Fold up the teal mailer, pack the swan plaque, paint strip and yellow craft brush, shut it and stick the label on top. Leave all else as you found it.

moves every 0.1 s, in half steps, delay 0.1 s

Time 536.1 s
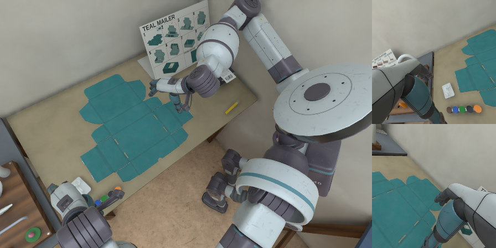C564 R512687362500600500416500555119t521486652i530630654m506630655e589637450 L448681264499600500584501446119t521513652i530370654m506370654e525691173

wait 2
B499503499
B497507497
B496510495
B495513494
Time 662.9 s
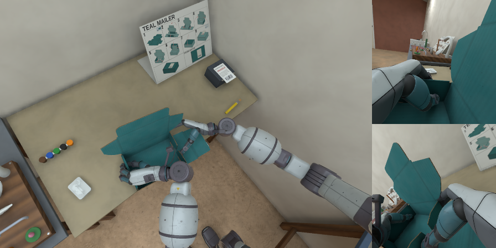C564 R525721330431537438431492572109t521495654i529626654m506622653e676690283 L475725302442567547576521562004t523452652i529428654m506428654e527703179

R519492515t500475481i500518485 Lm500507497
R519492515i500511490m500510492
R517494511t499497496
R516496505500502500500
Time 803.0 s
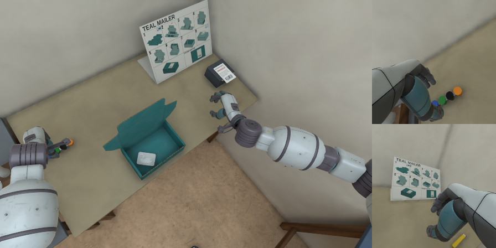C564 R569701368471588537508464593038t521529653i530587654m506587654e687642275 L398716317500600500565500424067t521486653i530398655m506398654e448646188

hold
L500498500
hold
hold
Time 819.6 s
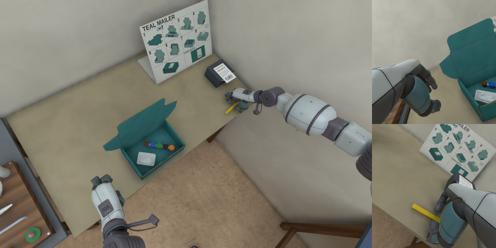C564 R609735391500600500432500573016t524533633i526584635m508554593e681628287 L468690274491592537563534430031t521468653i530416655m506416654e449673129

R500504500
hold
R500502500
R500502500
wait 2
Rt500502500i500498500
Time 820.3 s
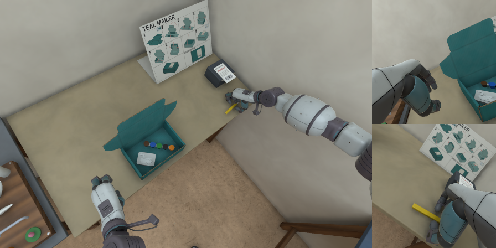C564 R609736391500600500432500573016t524533633i526583635m508554593e681628287 L468690274491592537563534430031t521468653i530416655m506416654e449673129

R500502500t499505500i500495500
hold
Rt500503500i501496500
Ri500496500
R500502500t500501500i500496500 L500500500
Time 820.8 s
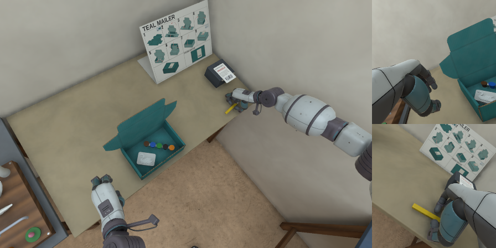C564 R609736391500600500432500573009t524537633i526579635m509554593e681628287 L468690274491592537563534430031t521468653i530416655m506416654e449673129

Rt500502500i500496501
Rt500503500i500496501
Rt500504500i500496501
Rt500504500i500495500
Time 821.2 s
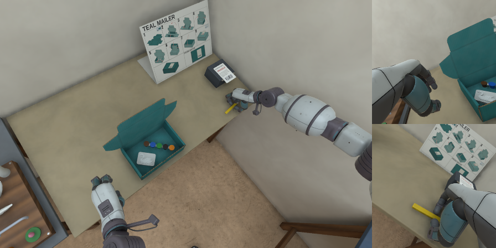C564 R609736391500600500432500573004t524539633i527573635m509554593e681629287 L468690274491592537563534430031t521468653i530416655m506416654e449673129

Rt500500499i500499500
Rt500501498i500498498m500500498
Rt501503498i501497498m500499496
hold
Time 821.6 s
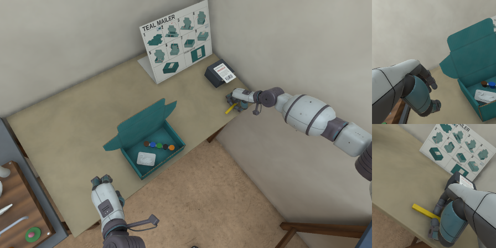C564 R609736391500600500432500573002t524540633i527571635m509554593e681629287 L468691274492592537563534430031t521468653i530416655m506416654e449673129

Rt501504499m500500496
Ri500497499m500500496
Rm500500496
R500498500m500500496
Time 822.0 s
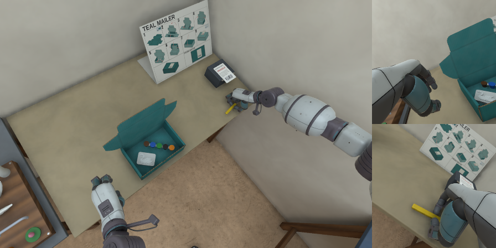C564 R609736391500600500432500573001t524541633i527571635m509554587e681629287 L468690274491592537563534430031t521468653i530416655m506416654e449673129

R500492500
R500484500501500498500t500504499m500500496
R500474500
R500466500i501496499m500501497
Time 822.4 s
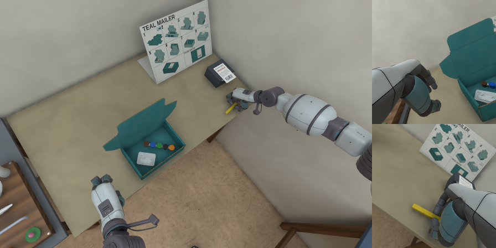C564 R609734391500600500432500573001t524541633i527571635m509554583e682627287 L468690274491592537563534430031t521468653i530416655m506416654e449673129

R500456500
R500454500
R500470500m500501499
hold
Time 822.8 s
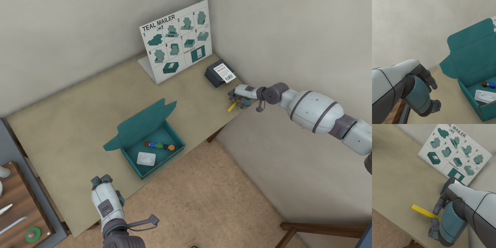C564 R609726391501600500432500573001t524541633i527571636m509555580e685623287 L468690274491592537563534430031t521468653i530416655m506416654e449673129

hold
hold
R467476477502506501500
R438452453502510504500
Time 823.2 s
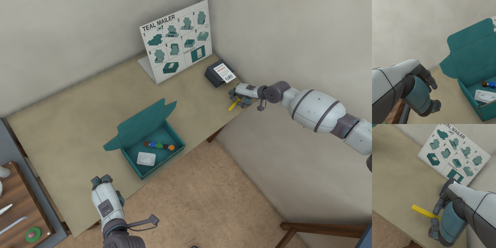C564 R609725391500600500432500573001t524541633i527571636m509556579e685622287 L468690274491592537563534430031t521468653i530416655m506416654e449673129

R422438441502512504500
R426442439503512502500
R422442441502512504500
R424444445502512504500
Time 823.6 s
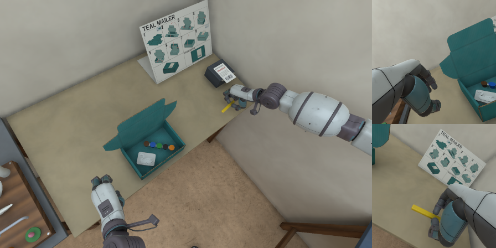C564 R594713380498600502438497578001t524541633i527571636m509556579e689616286 L468690274491592537563534430031t521468653i530416655m506416654e449673129

R422448444500512503500
R420454440500512503500e492502507
R419458438502512504500e485508509
R416464439502514504500e479518511
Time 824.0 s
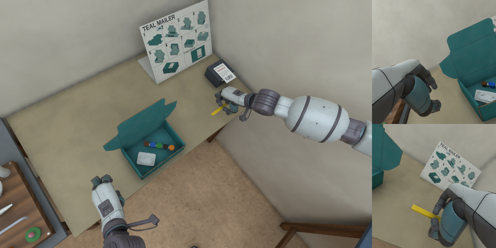C564 R576701367496600504446494584001t524541633i527571636m509556579e689616286 L468691274491592537563534430031t521468653i530416655m506416654e449674129

R416468439502514504500
R416480436502512504500
R414486435502512504500
R411488435502514504500
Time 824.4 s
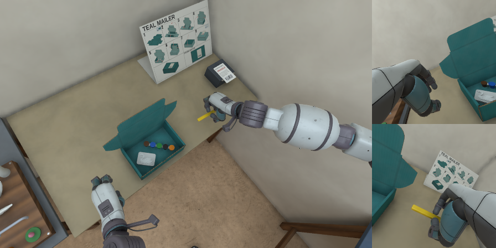C564 R560696355493600506454491588001t524541633i527571636m509556579e684621288 L468691274491593537563534430031t521468653i530416655m506416654e449673129

R411496435503514502500
R413504436503514502500e429558515
R413512436503514502500e425558514
R414516437503514502500
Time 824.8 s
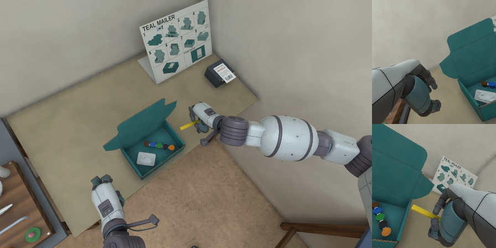C564 R542695341491599509464489592001t524541633i527571636m509556579e671633291 L468691274491593537563534430031t521468653i530416655m506416654e449673129

R416528436503514502500
R414532437503512502500
R416538439503512502500e408566494
R419542438502514504500e406562490
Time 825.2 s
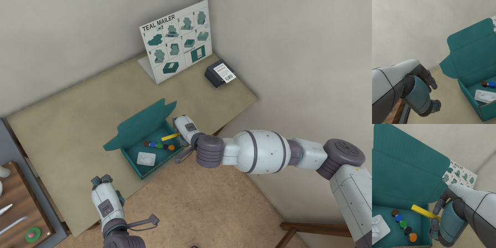C564 R521700326490599512474486596001t524541633i527571636m509556579e649651291 L468690274491592537563534430031t521468653i530416655m506416654e449673129

R418542440502514504500e406562484
R421544442502512501500t502504499i500496498e408560478
R433550465497508498500e418544481
R450554489492506494500
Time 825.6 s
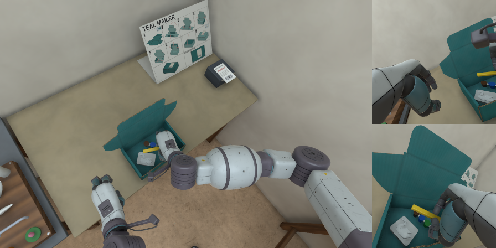C564 R506708316489598513483485597001t524541633i527571636m509556579e634660289 L468691274491593537563534430031t521468653i530416655m506416654e449673129

R468560508487504490500
R482562514486500489500
R490558513487500490500
R495554509489500491500e480506497
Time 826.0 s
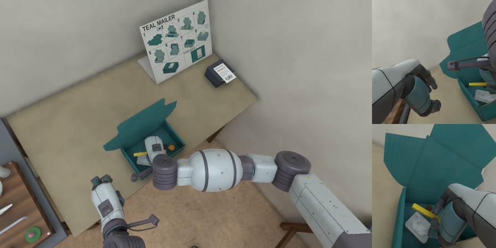C564 R499720315496600506485494599001t525541633i527571635m509556579e623665286 L468691274491593537563534430031t521468653i530416655m506416654e449673129

R498546503e487504497
R500534503497500498500
R501518498
R500506500
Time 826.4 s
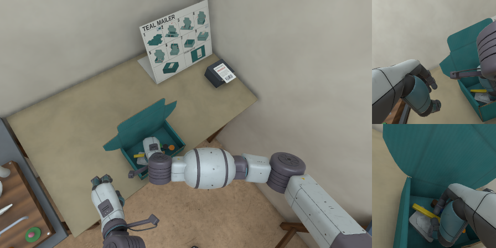C564 R498730316500600500485500599001t525541633i527571635m509556579e619667285 L468690274491592537563534430031t521468653i530416655m506416654e449673129

R500500500
hold
Rt500503499
R500502500t500501500i500499500
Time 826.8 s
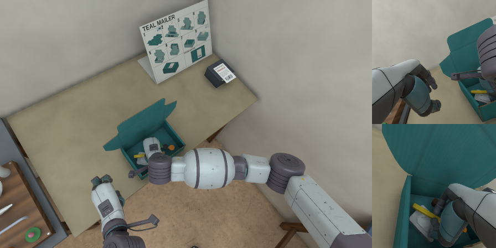C564 R498731316500600500485500599001t525541633i527571635m509556579e619667285 L468690274491592537563534430031t521468653i530416655m506416654e449673129

R500506500t500499500i500501500
hold
R500498500t500499500i500501500
R500480500t501498500i500501500
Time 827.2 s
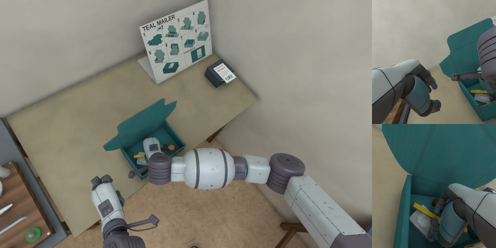C564 R498731316500600500485500599003t525540633i527572636m509556579e619667285 L468690274491592537563534430031t521468653i530416655m506416654e449673129

R500458500502500501500t500496500i499503500
R502440497508500506500i499505500m500499503
R509436492513500510500t499499500m500499507e525486510
R521428481517498514500t500501500m500500507e543484511
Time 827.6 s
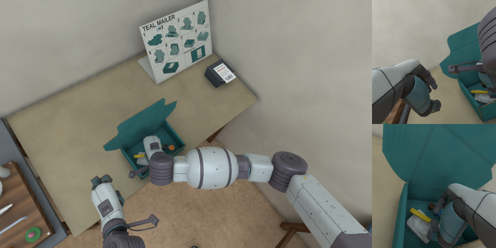C564 R498722315497600503485496599008t525537633i526576636m509555581e621666286 L468690274492592537563534430031t521468653i530416655m506416654e449673129

R534422476520496516500t500501500m500500508e559482509
R555432495519490515500t500501500m500500507e587472510
R571444520514482511500e611454514
R582452542511474511500e630436513
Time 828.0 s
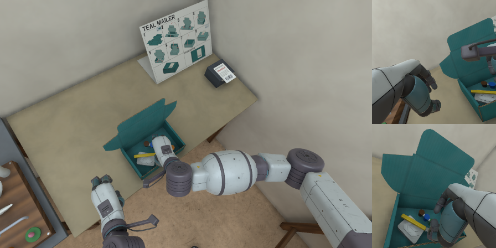C564 R506707314486598517481481596008t525538633i526578636m509555591e634661288 L468690274492592537563534430031t521468653i530416655m506416654e449673128

R586458550510472510500m500500501e636424508
R586460553510472510500e634414501
R586456553510470510500e630406493
R586458553510470510500e625402487
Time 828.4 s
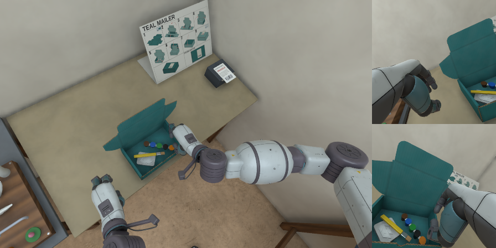C564 R524698325476595521464471589007t525538633i526578636m509555592e660646290 L468690274492592537563534430031t521468653i530416655m506416654e449673128

R581462549508472512500e609406482
R552476534505482509500
R522490515
hold
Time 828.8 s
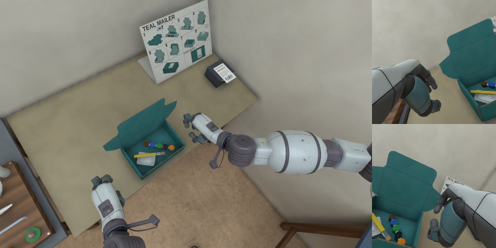C564 R537691333466592521453464580007t524538633i526578636m509555592e681629287 L469690274491592537563534430031t521468653i530416655m506416654e449673128

hold
R499500502
hold
R502500501
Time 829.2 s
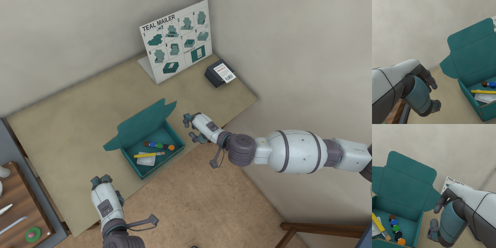C564 R537691333466592521453464580007t524538633i526578636m509555592e682629287 L468691274492592537563534430031t521468653i530416655m506416654e449673129

R502500501
hold
hold
Ri500501500
Rt500496505i499506506m500500505
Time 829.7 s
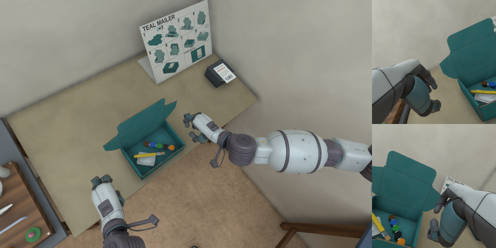C564 R537691333466592521453464581007t524538633i526578636m509555592e682628287 L468690274491592537563534430031t521468653i530416655m506416654e449673129

Rt500483516i497521517m499502524
Rt499465520i500539518m497527550
Rt500461513i503538509m497566552
Rt499469502i506527499m499563532
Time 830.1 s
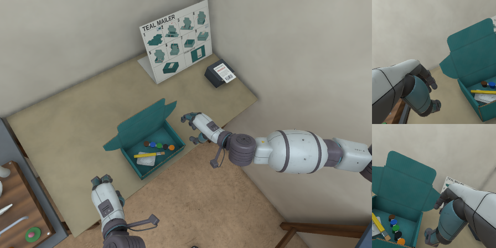C564 R537691333466592521453464581059t524511653i524612656m506569635e682629287 L468690274491592537563534430031t521468653i530416655m506416654e449673129

Rt498484498i505512498m500540509
Rt497491498m500519500
hold
hold
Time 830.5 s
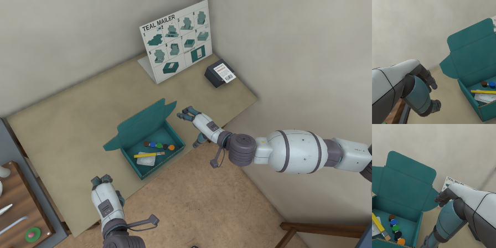C564 R537691333466592521453464581119t521487652i530630653m506627655e682629287 L468690274491592537563534430031t521468653i530416655m506416654e449673129

Re501514493
Re502530484
R500500500e503540480
Re503544477
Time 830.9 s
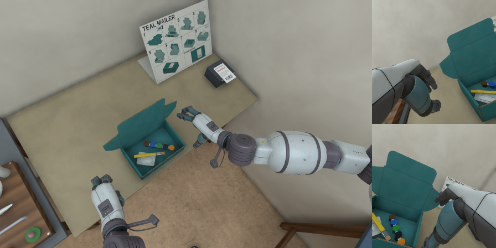C564 R537691333466592521453464581119t521486652i530630654m506630654e682633284 L468690274492592537563534430031t521468653i530416655m506416654e449673128

Re501546476
R499498502e498546473
R499498502e497550472
Re495552468
